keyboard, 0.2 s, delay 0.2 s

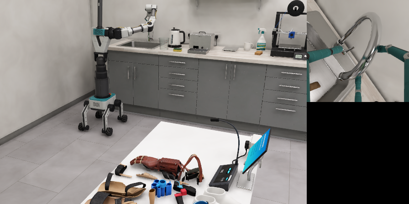R -24 462 4287, 11 64 76, 98 -20 3, 81, tips 0 -46 199, 40 23 199, -41 25 199. Base. Camera 930, 0 35 94, 100 0 0

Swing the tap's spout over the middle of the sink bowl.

> a22 w4 e5 x1
